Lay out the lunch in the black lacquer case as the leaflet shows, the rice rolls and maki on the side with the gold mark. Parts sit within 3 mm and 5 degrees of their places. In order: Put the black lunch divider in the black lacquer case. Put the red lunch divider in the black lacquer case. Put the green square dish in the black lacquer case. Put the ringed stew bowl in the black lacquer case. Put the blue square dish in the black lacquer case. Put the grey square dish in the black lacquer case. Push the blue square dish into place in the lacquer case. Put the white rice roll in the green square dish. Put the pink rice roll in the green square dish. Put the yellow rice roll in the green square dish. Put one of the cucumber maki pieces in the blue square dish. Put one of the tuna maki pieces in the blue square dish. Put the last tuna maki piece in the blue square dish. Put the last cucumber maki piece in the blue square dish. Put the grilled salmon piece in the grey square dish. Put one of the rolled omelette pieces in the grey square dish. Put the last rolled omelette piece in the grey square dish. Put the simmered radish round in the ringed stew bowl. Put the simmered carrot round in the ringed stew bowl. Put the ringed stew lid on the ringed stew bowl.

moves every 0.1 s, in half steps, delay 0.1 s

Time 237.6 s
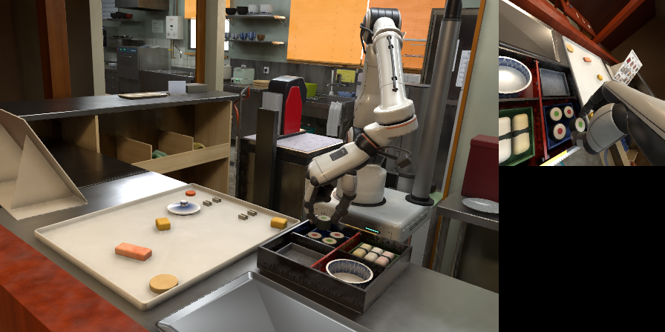C516 R549604488498598517400500490018t521538676i522593678m509563594r486559584l470558576e594486573

R499516503
R501508502
hold
R498498501
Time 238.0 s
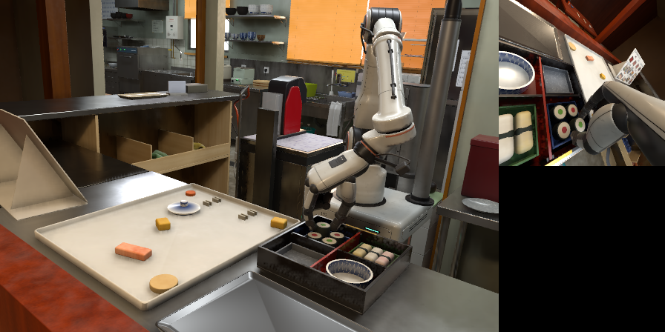C516 R549608488499599516401500489018t521538676i522593678m509563594r486559584l470558576e594486571

hold
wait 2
Rt500503500i500497500
Rt499500500i500499500
Rt500499500i500501500
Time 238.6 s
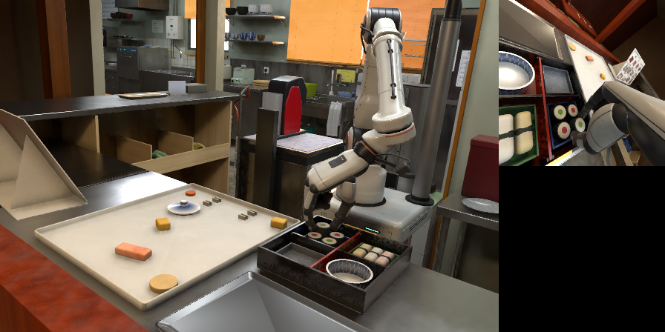C516 R549608488498599516401500489019t521538677i522593679m509563594r486559584l470558576e594486571

Rt500498500i500502500
Rt500498500i500502500
hold
Rt501500500i500502500m500500503r500500503l500499502
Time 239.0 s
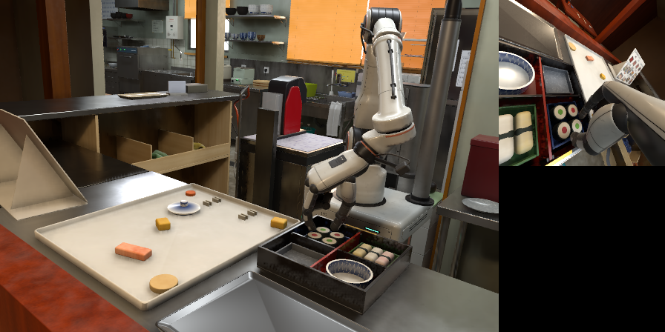C516 R549608488498599516401500489022t521536677i522595679m509563594r486559584l470558576e594486571

Rm500501505
Rm500502505l500499502
Rm500500503r499500503l500500502
Rm500500503l500500502
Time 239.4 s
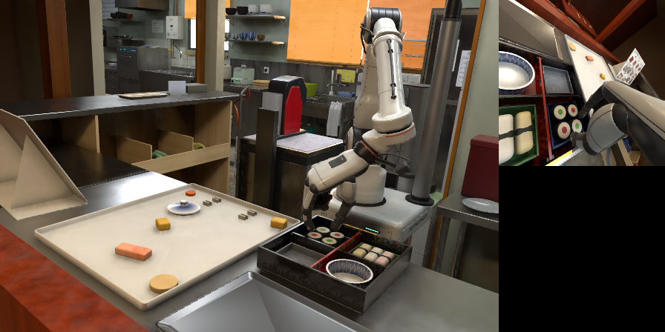C516 R549608488498599516401500489024t522536677i522598679m509564599r486559587l469557578e594486571

Rm499500503r500500503l500500502
Rm499500503r500500503l501500502
Rr500500503l501500502
Ri499499499m500499502r500499502l501500502
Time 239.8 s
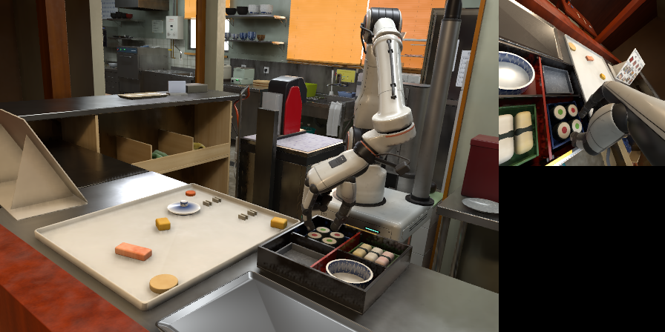C516 R549608488498599516401500489023t522536677i522598679m509563603r486559591l469557581e594486571

R499486503m500499502r500499502l500500502
R498462501
R481450496500496500500t500498500i500502500m500500502l500499502
R449456490500486500500m500500501
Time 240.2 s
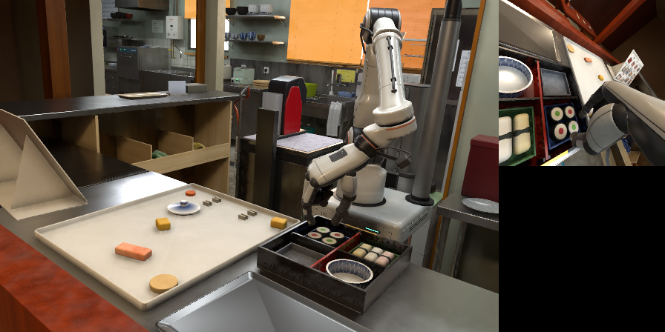C516 R549603488498599516401500489022t522536677i522597678m509562605r486558594l469556583e594486573

R418472483502478499500l501499501
R402484479501474502500
R396492478499472503500
R396494478498470501500
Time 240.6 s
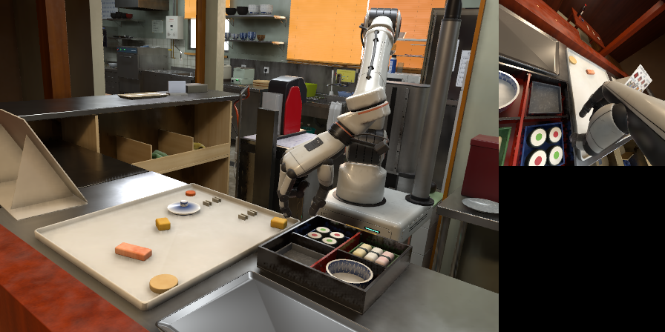C516 R531597483496598517404501472025t522534677i522599678m509562605r486557594l470555585e595486574

R396494478499470503500
R395496479498470504500
R396498478497470502500
R396498478497472502500
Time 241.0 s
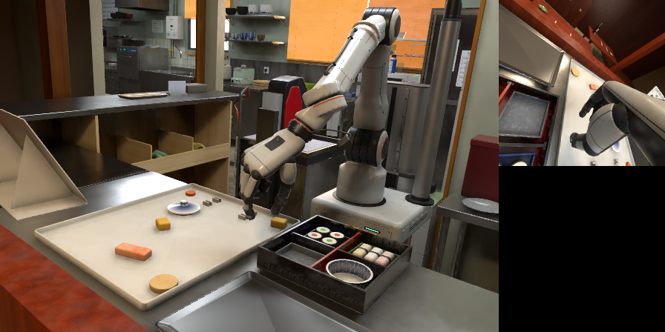C516 R505597477493598516414502449025t522534677i522599678m509562605r486557594l470555585e589486564

R396500478496472505500
R396504478496470505500
R400506480497472502500
R404508483497474502500
